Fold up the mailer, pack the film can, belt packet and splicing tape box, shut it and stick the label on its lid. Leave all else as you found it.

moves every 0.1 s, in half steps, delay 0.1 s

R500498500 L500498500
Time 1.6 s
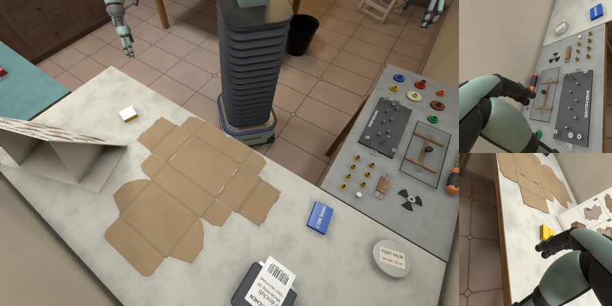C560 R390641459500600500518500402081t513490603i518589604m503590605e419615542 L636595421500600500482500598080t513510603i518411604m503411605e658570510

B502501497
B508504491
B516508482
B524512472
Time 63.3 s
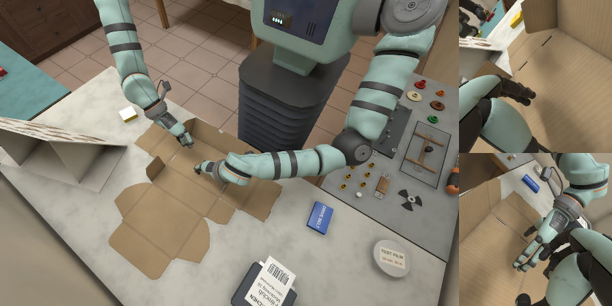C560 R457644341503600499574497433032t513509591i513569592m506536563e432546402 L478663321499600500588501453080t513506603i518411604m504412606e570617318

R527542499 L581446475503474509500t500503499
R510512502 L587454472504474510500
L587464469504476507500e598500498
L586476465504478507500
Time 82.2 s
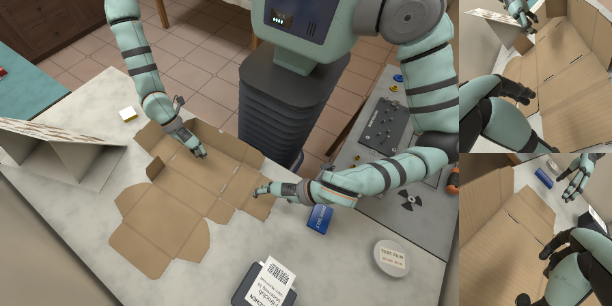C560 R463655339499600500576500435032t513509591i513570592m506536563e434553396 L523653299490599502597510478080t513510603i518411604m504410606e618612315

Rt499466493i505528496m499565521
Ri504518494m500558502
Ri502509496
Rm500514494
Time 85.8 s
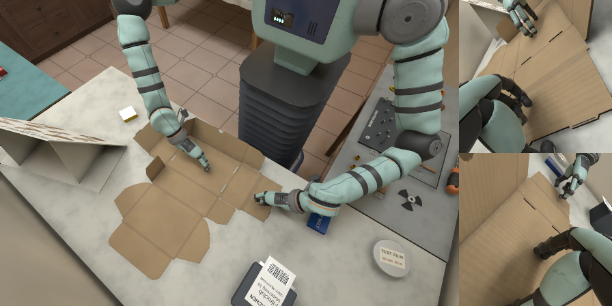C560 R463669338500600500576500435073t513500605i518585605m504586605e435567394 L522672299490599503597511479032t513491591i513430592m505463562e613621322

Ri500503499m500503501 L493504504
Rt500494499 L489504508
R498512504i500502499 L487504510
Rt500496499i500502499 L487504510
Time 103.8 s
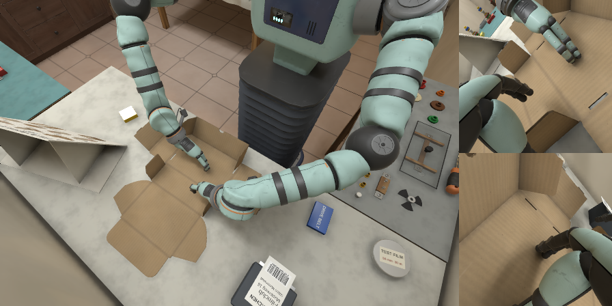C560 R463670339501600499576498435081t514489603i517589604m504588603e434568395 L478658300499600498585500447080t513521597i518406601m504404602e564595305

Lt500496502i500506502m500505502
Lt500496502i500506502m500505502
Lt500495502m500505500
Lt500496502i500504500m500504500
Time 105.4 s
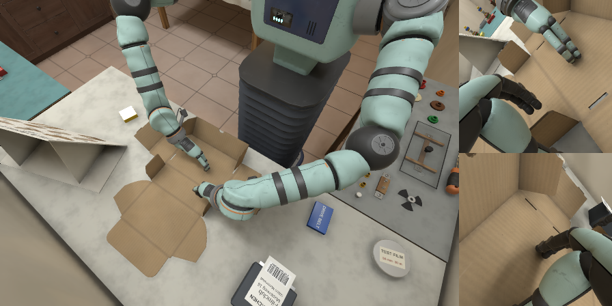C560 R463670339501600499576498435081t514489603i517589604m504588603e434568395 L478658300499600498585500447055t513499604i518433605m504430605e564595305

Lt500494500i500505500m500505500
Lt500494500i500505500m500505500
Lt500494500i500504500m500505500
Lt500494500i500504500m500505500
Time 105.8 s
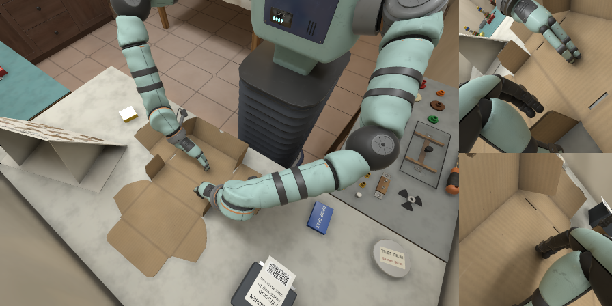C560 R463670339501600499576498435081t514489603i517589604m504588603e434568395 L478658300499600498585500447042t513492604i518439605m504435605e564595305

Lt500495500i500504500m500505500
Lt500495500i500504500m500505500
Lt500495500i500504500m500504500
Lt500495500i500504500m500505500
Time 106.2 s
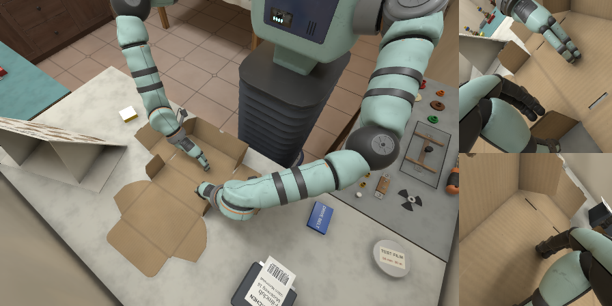C560 R463670339501600499576498435081t514489603i517589604m504588603e434568395 L478658300499600498585500447032t513487604i518443605m504441605e564595305

Lt500495500i500504500m500504500
Lt500495500i500504500m500504500
Lt500495500i500505500m500505500
Lt500495500i500505500
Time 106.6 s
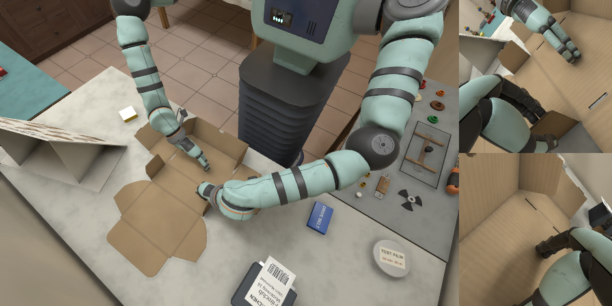C560 R463670339501600499576498435081t514489603i517589604m504588603e434568395 L478658300499600498585500447020t513481604i517448605m504446605e564595305

Lt500495500i500505500m500505500
Lt500495500i500505500m500505500
Lt500495500i500505500m500505500
Lt500495500i500505500m500505500
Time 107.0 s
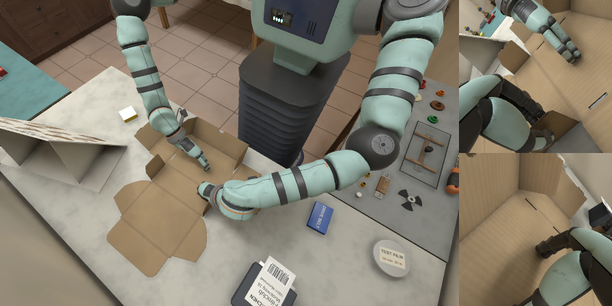C560 R463670339501600499576498435081t514489603i517589604m504588603e434568395 L478658300499600498585500447011t513476604i518453605m504451605e564595305

Lt500495500m500505500
Lt500495500m500504500
Lt500495500
Lt501489496i499508496m500503498
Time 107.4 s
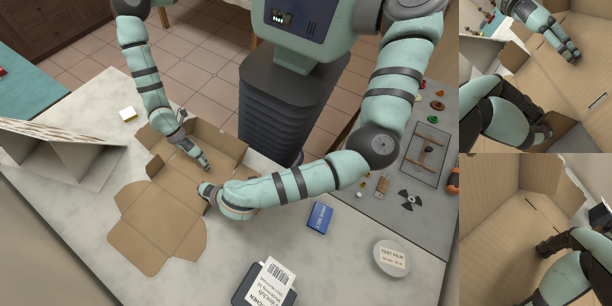C560 R463670339501600499576498435081t514489603i517589604m504588603e434568395 L478658300499600498585500447001t513471605i518457606m504457606e564595305

Lt503476489i498518491m500507495
Lt505466479i497525485m500512492
hold
Lt505467480i497525485
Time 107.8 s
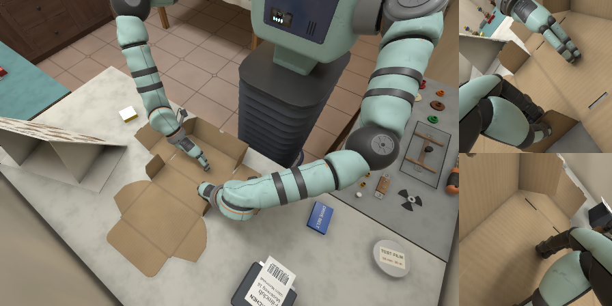C560 R463670339501600499576498435081t514489603i517589604m504588603e434568396 L478658300499600498585500447000t513468604i518459605m504458604e564595305

Lm499512493
hold
hold
L503496500
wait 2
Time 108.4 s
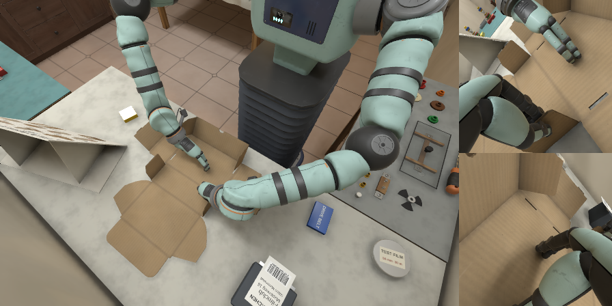C560 R463670339501600499576498435081t514489603i517589604m504588603e434568395 L478658300499600499585500447000t513468604i518459605m505458604e564595305

R501516501504500504500 L501494504
R501520501506500506500 L501492510t504471484i497521488m499510495
R503522503 L505490511497500500500t503474487i498519490m499508496
R503522503507500504500 L510490513493500504500t503477489i498517491
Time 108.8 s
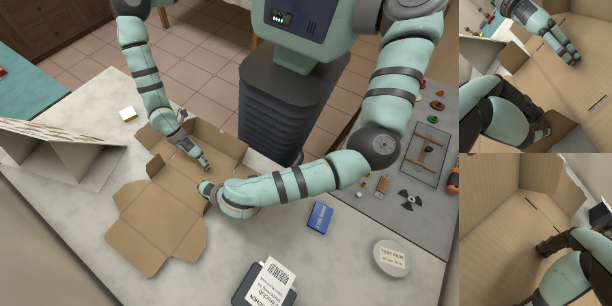C560 R463670339500600499576499435081t514489603i517589604m504588602e434568395 L478657301499600498585500447000t513468604i518459605m505458604e565595304

L512492519484500510500t503478490i498516492m498507496
L516494523476500515500t503480491
L521494527473500518500i498515493m501506497
L519496529471502519500t504481492m502505497
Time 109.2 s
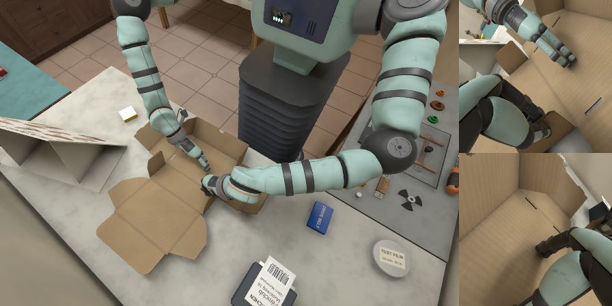C560 R463670339500600499576499435081t513489603i517589604m504588602e435568395 L479657303494599489585499447000t512469604i517459605m502458605e572594302

L519500529471502519500i498514493
L518504530473500518500i498513494
L518506530481500512500t503481492m500504498
L519510529490500507500
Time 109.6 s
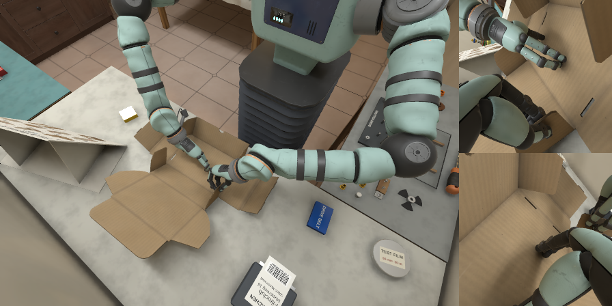C560 R463670339500600499576499435081t513489603i518589604m505588602e435568395 L483657309478591465585500447000t512469604i518459605m504458604e581597301

L518514527496500504500
L518518527
L516524526
L515526522t505482493
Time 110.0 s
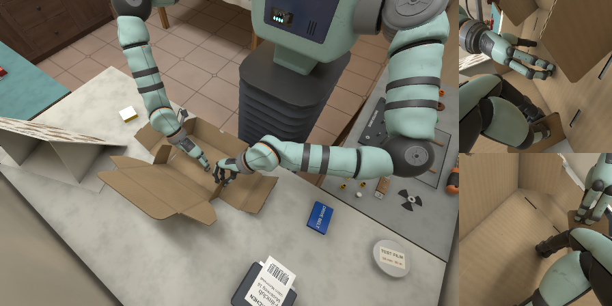C560 R463670339500600499576499435081t513489603i518589604m505588602e435568395 L487659314475588460585500447000t511469604i517459605m503458604e586603304

L512526516
R500520503 L508524511
R498514504506500503500 L504520507
R497510503503500500500 L503516503
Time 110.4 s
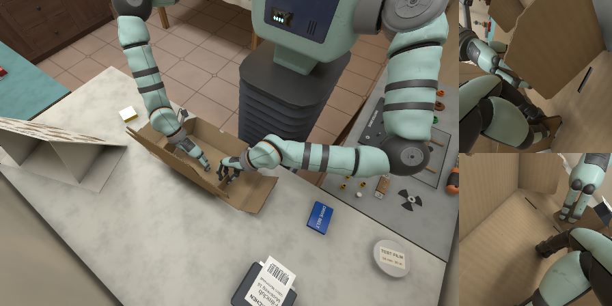C560 R463670339500600499576499435081t513489603i517589604m504588602e435568395 L489664317474588460585500447000t511469604i517459605m503458604e588607306

R499510501
L500506500
R500510503
hold
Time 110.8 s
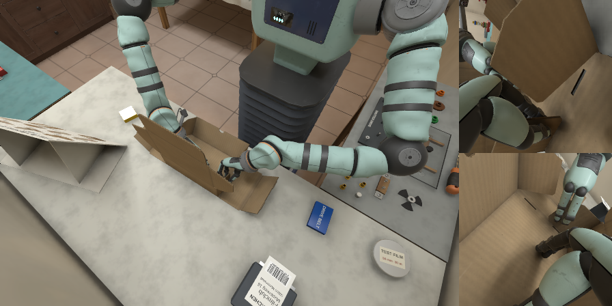C560 R463670339501600499576498435081t513489603i517589604m504589603e434568395 L489666318474588460585500447000t511469604i517459605m503458604e588608307

R500504503 Lt506478490i499516492m501505498
R500476503 L501508499t508468482i498523486m501509496
R501442501 L503512500t508466480i498525485m501510495
R501418501i501500500m500499501 L504510502t508465479m500510495
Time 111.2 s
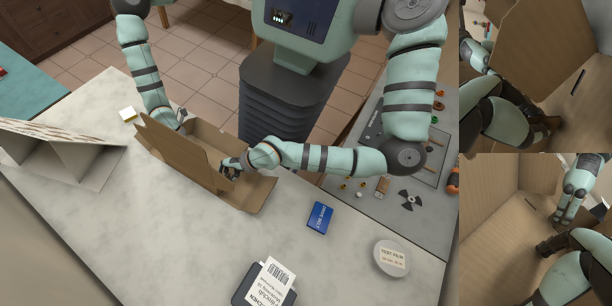C560 R463668339501600499576499435081t513490603i517589604m504590604e434566395 L489666318474588460585500447000t512469604i517459605m504458604e588608307

R503416509t500498499i500502499m500501500 L504510502i497525485
R511432534
R518450563500504500500m500501500
R522466581501506499500
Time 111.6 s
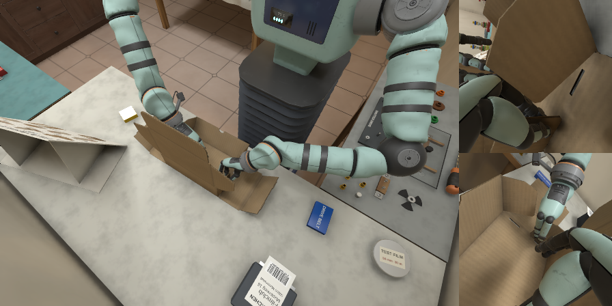C560 R464652343500600500576500435081t513489603i518588605m504591604e433550399 L489666318474588460585501447000t512468604i517460605m505458604e588609307

R525478592501506499500
R526484597501506499500
R529488597501506499500
R526498591501506499500
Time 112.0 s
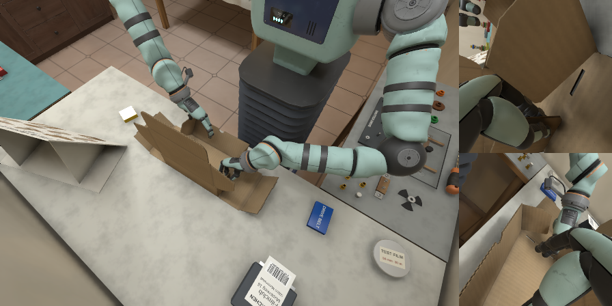C560 R469646362500600499572500431081t513488602i517588605m504591604e427544413 L489666318474588460585500447000t512468604i518460605m506459604e588609307

R524512580
R514536550501502501500
R505554517
R501562501
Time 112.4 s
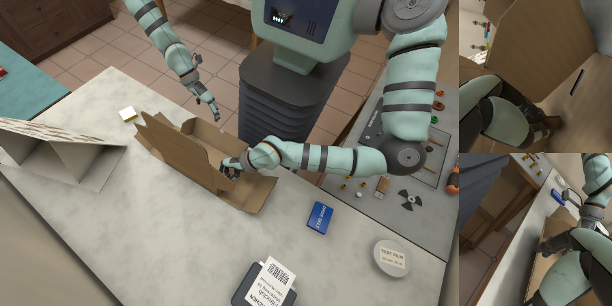C560 R473648377500600499570500429081t513488602i517588605m504591604e423549424 L489666318474588460585500447000t512468604i518460605m506459604e588608307

R500556497
R495524491 Lt509465479m499510495
R489490486
R486476480
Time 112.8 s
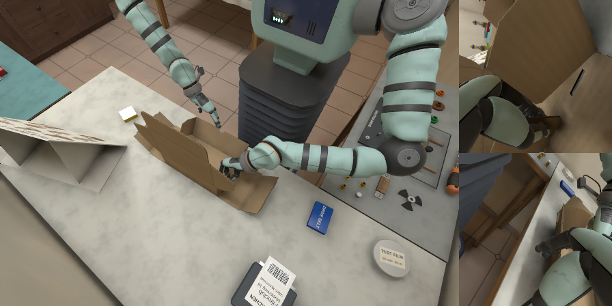C560 R473660377500600500570500428081t513488602i517588605m504591604e422559423 L489666318474588460585500447000t512468604i518460605m505459604e588608307

R486476477 Lm501509496
R485480473 L503510500
R485484473 L503510500499500499500
R485490478m499500500 L504512502489500505500
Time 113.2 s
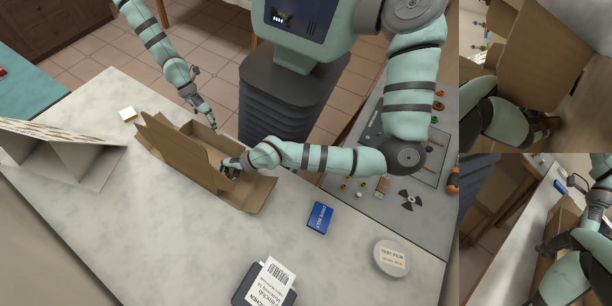C560 R470656373500600500570500428081t513488602i517588604m504591605e423554420 L489666318474588460585500447000t511468604i517460605m502459604e588609307

R489494483 L504512504477498514500
R493494490 L504512504470498518500t506466479m502511493
R497492503t500502501i500496501m499497501 L506512503470498518500
R491472531t500507502i500491501m500492501 L504510502483498511500
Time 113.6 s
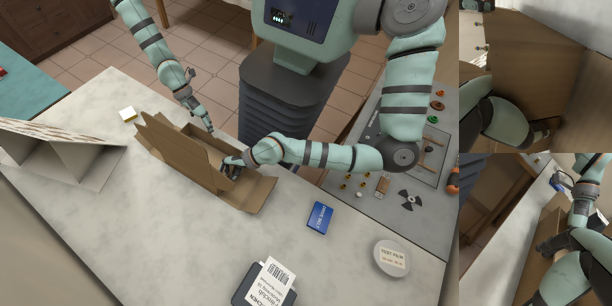C560 R467654369500600500570500428081t513488602i517589604m504591605e424552418 L489666318467578447585500447000t511469604i517460605m503459605e592616313

R478454558t500511502i500488500m500488500
R451466561499504499500m500488500
R425490552500508497500t500508501i501499499m500494500
R411502543501508499500t500506500i500498500m500495500
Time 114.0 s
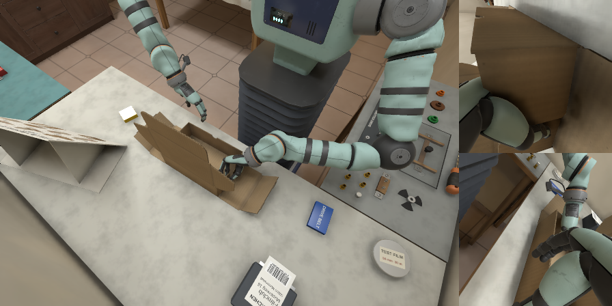C560 R463648377500600499569500428072t513495604i517577606m503582605e423545430 L489666318465574443585500448000t511469604i518460605m504459605e594619316

R407506539500508500500t500505500
R409506538500508500500t500509501i500492501m500497500e499510554
R410506539500508500500t500502500i500499500e500516558
R409508538501508501500e500526555
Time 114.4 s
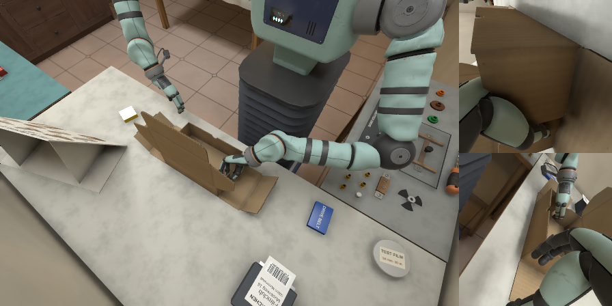C560 R441649387501600499564498423058t513504605i517574605m503575605e422545444 L489666318465574443585500448000t511469604i518460605m504459605e594619315

R407510531501508501500e499532542
R406514518499510501500e495538518
R411524505499510501500
R435540499
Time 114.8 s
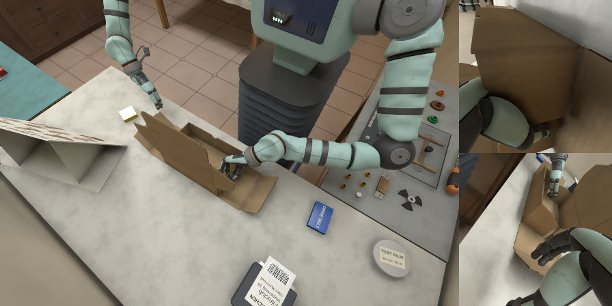C560 R422652394501600499560498420057t513504605i518574605m503575605e422552453 L489666318465574443585500448000t511469604i518460605m504459605e594619315

R462554495500504500500
R485562493
R500560494500500503500
R504536499
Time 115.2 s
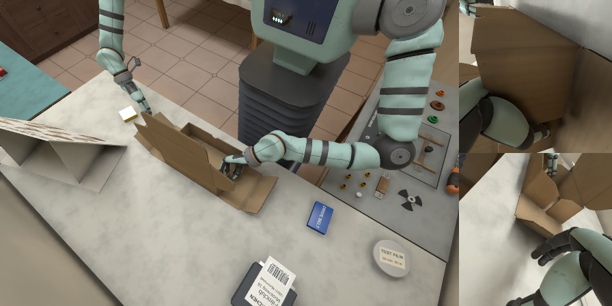C560 R409664393502600499556498417058t513504605i518574605m503575605e420563447 L489666318465574443585500448000t511469604i518460605m504459605e594619315

R504510499
hold
hold
hold
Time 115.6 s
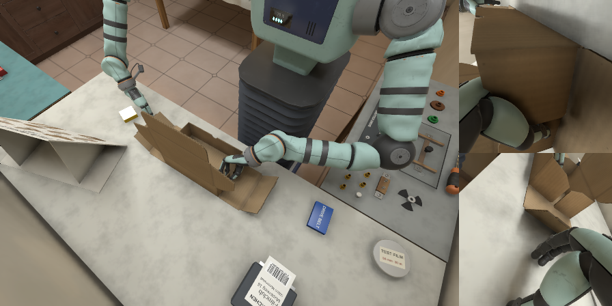C560 R410669393501600499556498417058t513504605i518574605m503575605e420567445 L489666318465574443585500448000t511469604i518460605m504459605e594619315

hold
hold
R503496497
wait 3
R531498484500502500500
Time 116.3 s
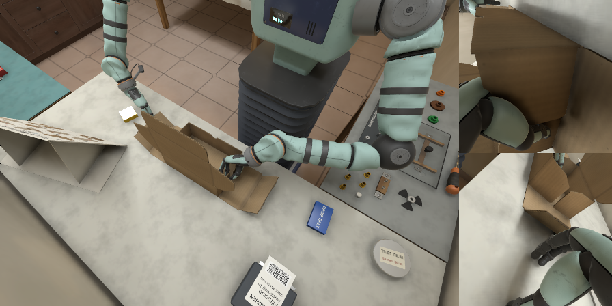C560 R410669393501600499556498417058t513504605i518574605m503575605e420567445 L489666318465574443585500448000t511469604i518460605m504459605e594619315

R559498466
R563496459
R552496459
R537496467
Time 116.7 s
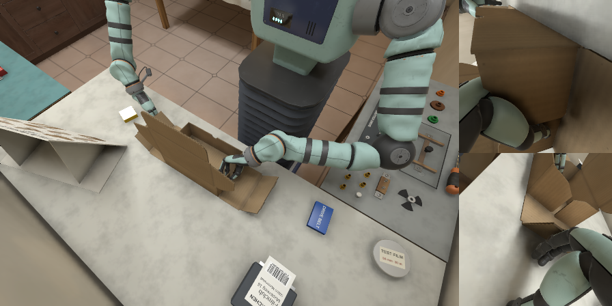C560 R419669387501600499556498417058t513504605i518574605m503574605e420566443 L489666318465574443585500448000t511469604i518460605m504459605e594619315

R527496477499500499500
R519494482494500497500m500501500
R512490483489500494500
R509482483479498487500
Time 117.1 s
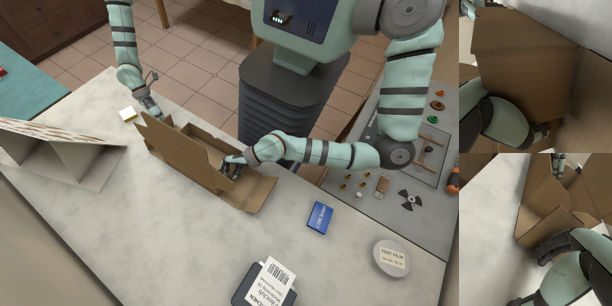C560 R425669382502600498556497417057t513504605i518574605m503574605e420566441 L489666318465574443585500448000t511469604i518460605m504459605e594619315

R507476485472496480500m500503500
R506474483468496478500i501505500 L504512499494500503500
R507472482468498478500
R513466473469496480500i501508500m501503500
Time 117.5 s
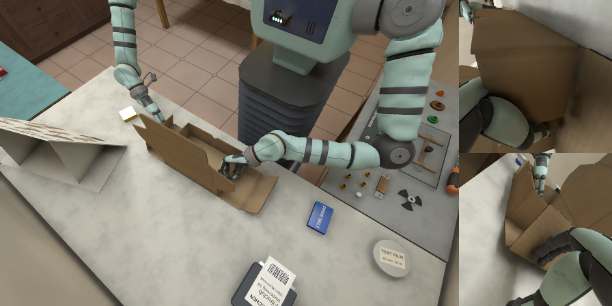C560 R426665378513597482555477420055t513504605i517570605m503573605e420572447 L489666318465574442585500448000t511469604i517460605m504459605e594619316

R521462461474494481500i501509500m501500500
R526464452478494483500i501510499m500499500
R534466451479492484500
R542468454479490484500
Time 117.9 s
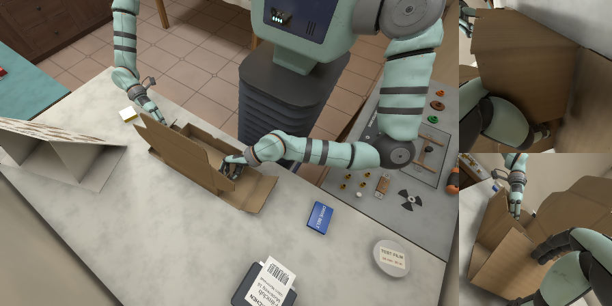C560 R431657369530587461552451430059t513504605i518575605m504576605e421577447 L489666318465574442585500448000t511469604i517460605m504459605e594619316

R545472460479486484500i500499500
R542480466485484487500i499496501
R536488468489484491500t500503500e504516460
R535494470494484497500i499497500
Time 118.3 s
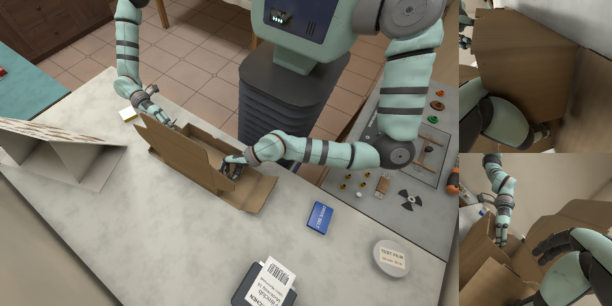C560 R439651361542578453552437442062t513502604i518579605m503575605e422582441 L489666318465574442585500448000t511469604i517460605m504459605e594619316

R533498471500486500500t500504500i500497500m500498500
R533502474506486506500t500508501i500496500m500497500
R529504475510486510500t501516499i500491500m500494499
R517502486508492509500t500501500i500499500m500499500
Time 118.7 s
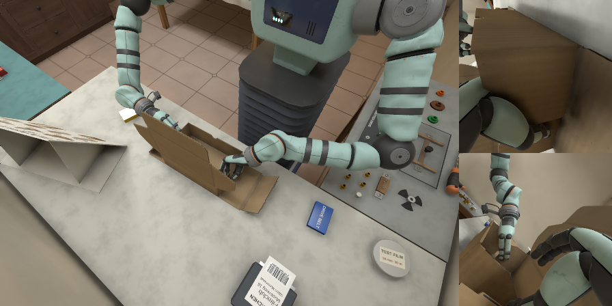C560 R447651354549577458559436450056t513505604i518574605m503573605e422583433 L489666318465574443585500448000t511469604i517460605m504459605e594619316

Rt500496500i500502500m500501500
R503498500
hold
Rm500501500
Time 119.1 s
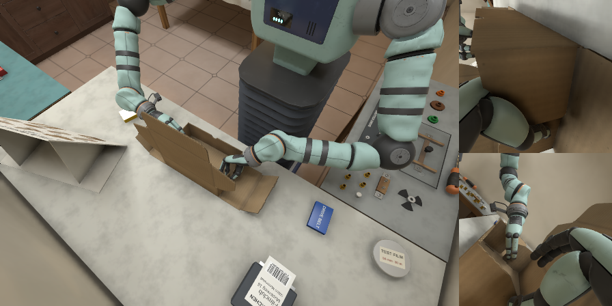C560 R449652352547580463563440450051t513508605i518572605m503572605e423582430 L489666318465574443585500448000t511469604i517460605m504459605e594619316

hold
hold
R494478500
R486448500m500499500
R467440512503500503500t500505500i500494500m500494500
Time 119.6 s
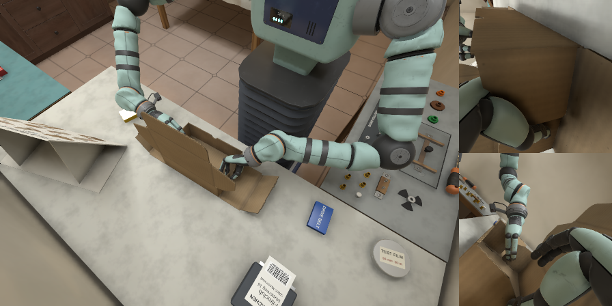C560 R448650352547580463563440450055t513506605i518573605m503573605e422581430 L489666318465574443585500448000t511469604i517460605m504459605e594619316

R446450530507498510500t500511500i500489500m500488500
R428466544511498514500i500488500m500488500
R421480551512498516500t500510500i500495500m500495500
R422502552511496514500t500503500i500496500m500496500
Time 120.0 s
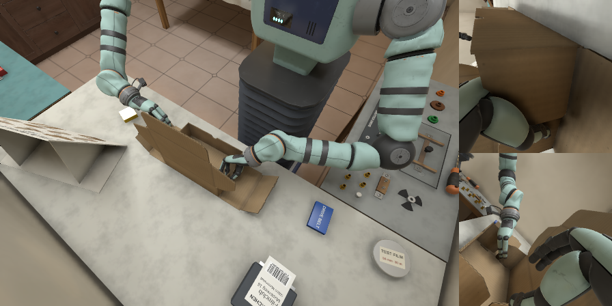C560 R437640358542585467567447448038t513513605i518564606m503564605e420570436 L489666318465574443585500448000t511469604i517460605m504459605e594619316

R424524551510494510500i500499500m500499500
R441540540507494507500t500507498i500492499m500496499
R464550523506496506500t500502500i500499500m500499500
R486540511t500508498i500494499m500497499
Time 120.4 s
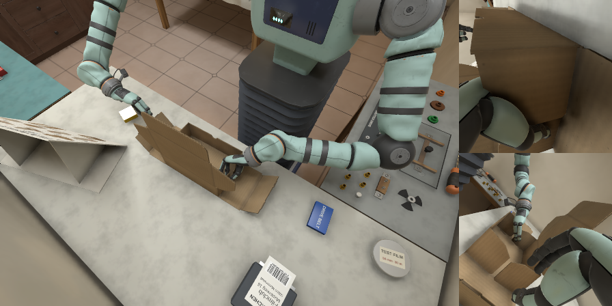C560 R422643368536589473572455447031t513517605i518561605m503561605e420571436 L489666318465574443585500448000t511469604i517460605m504459605e594619315

R497516503t500498500i500502500m500501500
Rt500498500
hold
hold
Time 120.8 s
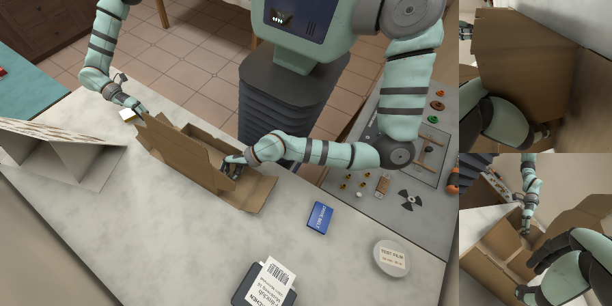C560 R418650371535590475573457447025t513521604i518558605m503559605e421576434 L489666318465574443585500448000t511469604i517460605m504459604e594619316

R504508499496500496500
R504524499490500490500
R507534496493500490500
R516540490497500494500
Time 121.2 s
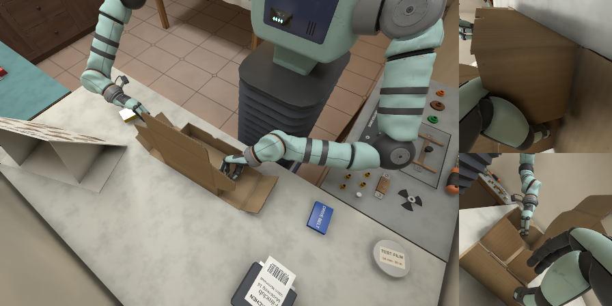C560 R418652370537589473572454448028t513519604i518559605m503560605e422580432 L489666318465574443585500448000t511469604i517460605m504459605e594619315

R516530490
R509510495
hold
hold
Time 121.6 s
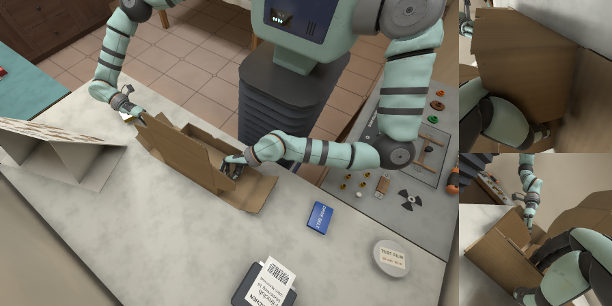C560 R421659369541587471570450449028t513519604i518559605m503560605e424586429 L489666318465574443585500448000t511469604i517460605m504459605e594619315

Rt500504500i500496500m500496500
R503498500
Rt500504500i500496500
Rt500503500i500496500m500496500
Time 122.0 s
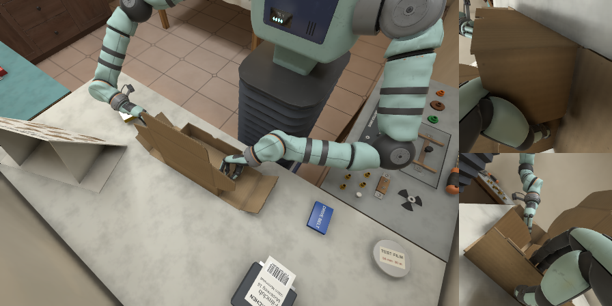C560 R421659369541587471571450449022t513522604i518556605m503557605e424586429 L489666318465574443585500448000t511469604i517460605m504459604e594619315

Rt500503500i500496500m500496500
Rt500503500i500496500
Rt500503500i500496500m500496500
Rt500503500i500496500m500496500
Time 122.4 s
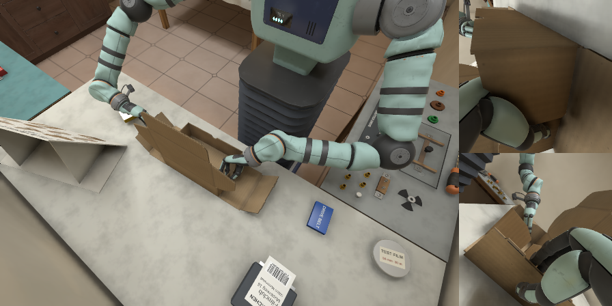C560 R421659369541587471571450449016t513525604i518552605m503553605e424586429 L489666318465574443585500448000t511469604i517460605m504459604e594619315

Rt500503500i500496500m500496500
Rt500503500i500495500m500496500
Rt500503500i500495500m500496500
Rt499504500i500495500m500496500
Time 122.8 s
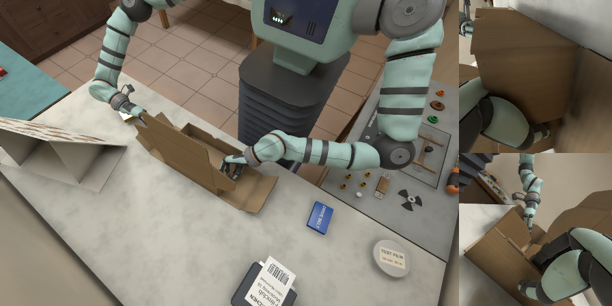C560 R421659369541587471571450449007t513528604i518547605m503548605e424586429 L489666318465574443585500448000t511469604i517460605m504459604e594619315

Ri500495500m500496500
Rt500504500m500496500
Rt500501500i500498499m500501500
Rt501508497i499494497m500499499
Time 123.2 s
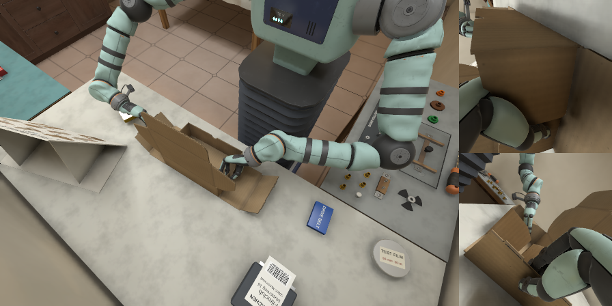C560 R421659369541587471570450449001t513531605i518543606m503544605e424586429 L489666318465574443585500448000t511469604i517460605m504459604e594619315

Rt502515494i499490495m500497498
Rt502519492i499490495m500495498
Ri499491495m500496498
Rt502520492i499489495m501496498
hold
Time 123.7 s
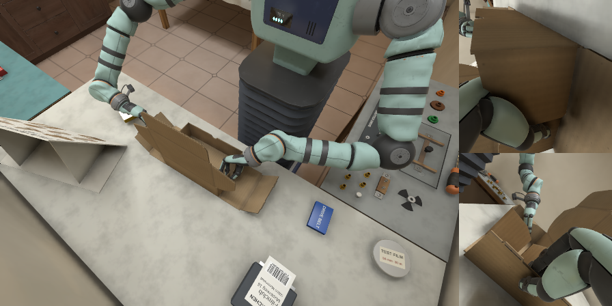C560 R421659369541587471570450449000t513531604i517541605m503543604e424586429 L489666318465574443585500448000t511469604i517460605m504459604e594619315

hold
R506482497504500507500e491468503
R510468493508500514500
R514464492511500514500
